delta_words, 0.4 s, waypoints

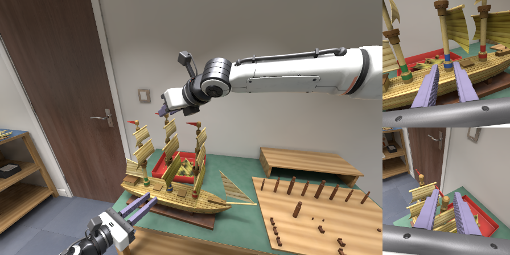R -86 155 488, -54 49 68, 79 1 61, 30. L -159 483 407, 56 9 83, 83 0 -56, 30. Base. Camera 624, 0 40 92, 100 0 0

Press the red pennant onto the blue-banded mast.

R left 2 up 14 away 4 tipaway 7 cw 1 tipleft 5 L right 0 B500500500
